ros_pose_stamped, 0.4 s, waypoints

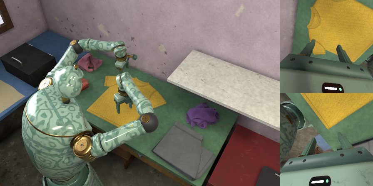R 426 -67 179, -8 -5 -100, 100 1 -8, 71. L 588 188 202, 17 4 -99, -82 -55 -16, 71. Base. Camera -29 -906 1296, 39 58 -72, 83 -56 0
right_pose: {position: {x: 0.4259, y: -0.0674, z: 0.1795}, orientation: {x: -0.702, y: -0.711, z: 0.046, w: 0.013}}
right_gripper: {position: 0.0710}
left_pose: {position: {x: 0.5880, y: 0.1885, z: 0.2020}, orientation: {x: -0.879, y: 0.468, z: -0.063, w: 0.059}}
left_gripper: {position: 0.0710}
base: {forward: 0.0000, left: 0.0000, turn_left: 0.000}

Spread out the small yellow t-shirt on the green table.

right_pose: {position: {x: 0.4212, y: -0.0591, z: 0.1636}, orientation: {x: -0.780, y: -0.624, z: 0.054, w: 0.012}}
right_gripper: {position: 0.0665}
left_pose: {position: {x: 0.6156, y: 0.1742, z: 0.1821}, orientation: {x: -0.935, y: 0.340, z: -0.081, w: 0.060}}
left_gripper: {position: 0.0665}
base: {forward: 0.0000, left: 0.0002, turn_left: 0.000}
